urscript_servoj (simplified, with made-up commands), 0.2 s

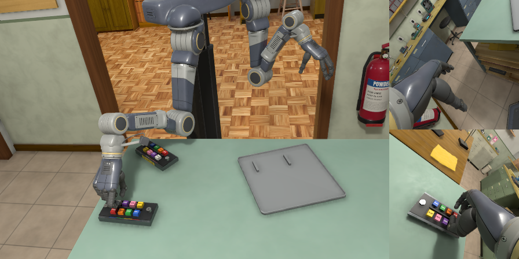R joints 73 35 11 82 8 -82 -23, 218 -709 62, 0 0 -100, 51 -86 0, 10, tips 17 30 107, 18 65 108, 6 43 72, -10 39 63, -22 39 58. L joints -23 11 26 138 -3 -111 -6, 370 200 138, 0 0 -100, -100 0 0, 96, tips 15 12 123, 21 -106 124, 4 -106 125, -13 -107 122, -28 -104 102. Torso joints 559. Base. Camera 940 -1014 775, -62 56 -55, 72 68 -12
right: servoj([1.2771, 0.6043, 0.1963, 1.4313, 0.1478, -1.4296, -0.4074])
right: rq_move(229)
right: set_thumb([0.017, 0.030, 0.107])
right: set_index([0.018, 0.065, 0.108])
right: set_middle([0.006, 0.043, 0.072])
right: set_ring([-0.010, 0.039, 0.063])
right: set_little([-0.022, 0.039, 0.058])
left: servoj([-0.4025, 0.1989, 0.4607, 2.4032, -0.0447, -1.9361, -0.1099])
left: rq_move(0)
left: set_thumb([0.015, 0.012, 0.123])
left: set_index([0.021, -0.106, 0.124])
left: set_middle([0.004, -0.106, 0.125])
left: set_ring([-0.013, -0.107, 0.122])
left: set_little([-0.028, -0.104, 0.102])
set_torso([0.559])
set_base([0.000, 0.000, 0.0000])

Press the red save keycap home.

right: servoj([1.2809, 0.6052, 0.1981, 1.4307, 0.1488, -1.4319, -0.4123])
right: set_index([0.018, 0.065, 0.107])
right: set_middle([0.006, 0.043, 0.074])
right: set_ring([-0.010, 0.039, 0.066])
right: set_little([-0.021, 0.039, 0.059])
set_base([0.000, 0.000, -0.0001])
